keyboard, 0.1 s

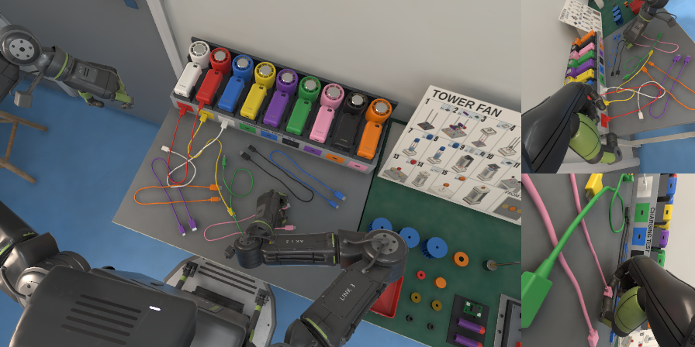R 74 950 215, 69 69 20, -28 0 96, 4, tips 17 34 105, 18 62 106, 6 44 71, -10 40 63, -21 39 57. L -349 729 411, 1 100 0, -100 1 7, 26, tips 16 -19 106, 16 -75 107, 6 -44 74, -10 -40 66, -21 -39 59. Base. Camera 951, 1 95 32, 100 -1 0

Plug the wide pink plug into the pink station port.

R> r8 x4
